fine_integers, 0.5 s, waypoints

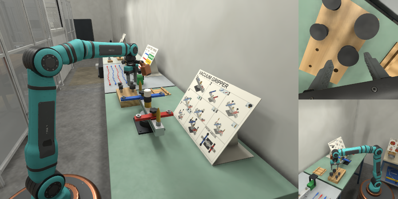R 723 188 121, 0 0 -100, 94 35 0, 66. Camera 90 -813 513, 56 72 -41, 78 -62 -2
72291,18751,12071,17953,25747,-60,6639

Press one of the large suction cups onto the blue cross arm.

72233,18756,10225,17963,25737,-17,6639
